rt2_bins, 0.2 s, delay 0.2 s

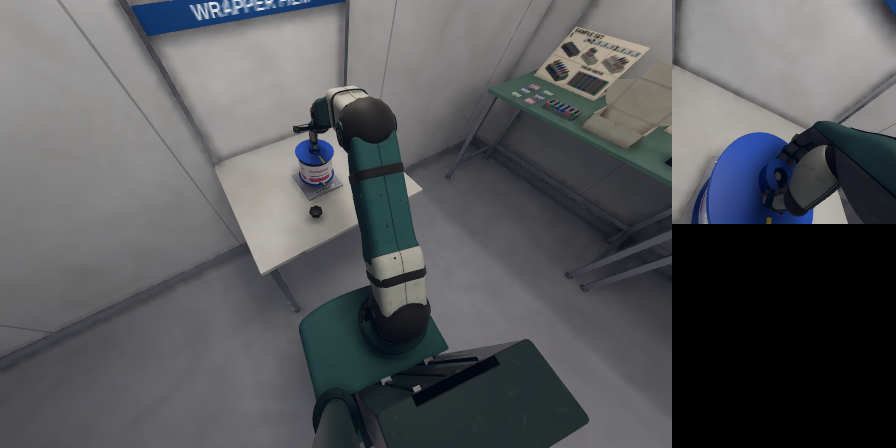R 755 -31 199, 1 9 -100, 98 -19 -1, 39, tips 15 19 125, 21 73 126, 4 73 125. Base. Camera 7 149 782, 52 -19 -83, -34 -94 0

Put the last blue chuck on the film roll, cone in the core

0 128 128 122 127 128 130 192 128 128 128 128 128 128 128 128 128 128 128 128
